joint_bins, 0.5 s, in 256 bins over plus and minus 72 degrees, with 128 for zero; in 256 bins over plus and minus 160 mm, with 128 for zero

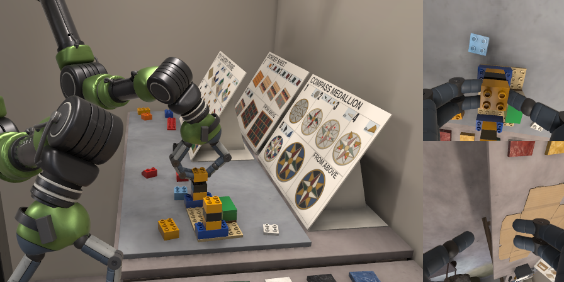R joints 39 8 108 -37 -113 -58, 402 -574 97, 30 -33 -89, 94 24 23, 47, tips 0 -33 129, 12 32 131, -12 32 130. L joints -43 26 81 -32 -84 -126, 541 -133 87, -2 -2 -100, 97 25 -2, 25, tips 0 22 128, 12 -20 129, -12 -20 130. Torso joints 646. Base. Camera 568 -1005 495, 0 94 -34, 100 1 3

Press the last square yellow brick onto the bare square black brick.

128 128 128 128 128 128 96 128 128 128 128 128 128 128 128 128 128 127 125 128 131 130 21 128 128 128 128 128 128 128 128 128 128 128 128 128
